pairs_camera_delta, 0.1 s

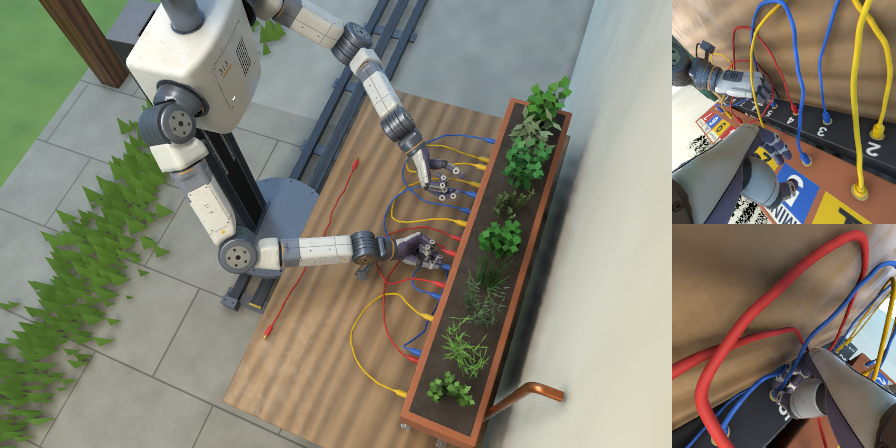R 277 111 1450, 88 46 -12, 36 -49 79, 0, tips 16 44 123, 26 57 126, 6 50 123, -10 41 61, -22 40 56. L 322 -108 1402, 96 28 -7, 26 -94 -20, 27, tips 15 -26 124, 24 -68 125, 6 -68 125, -10 -40 66, -21 -39 59. Base. Camera 1422, -10 -42 -90

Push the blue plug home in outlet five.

R: position x=+16 y=+3 z=-7 rotation rx=-0.3 ry=+1.2 rz=-0.3 thumb thumb_x=+0 thumb_y=+5 thumb_z=-1 index index_x=-3 index_y=-8 index_z=-3 middle middle_x=+1 middle_y=+1 middle_z=+1 ring ring_x=+0 ring_y=+0 ring_z=+0 little little_x=+1 little_y=+0 little_z=-1 | L: position x=+0 y=+0 z=+0 grip=+1 thumb thumb_x=+0 thumb_y=+0 thumb_z=+0 index index_x=+0 index_y=+0 index_z=+0 middle middle_x=+0 middle_y=+0 middle_z=+0 ring ring_x=+0 ring_y=+0 ring_z=+0 little little_x=+0 little_y=+0 little_z=-1 | base forward=+0 left=+0 turn_left=+0.0
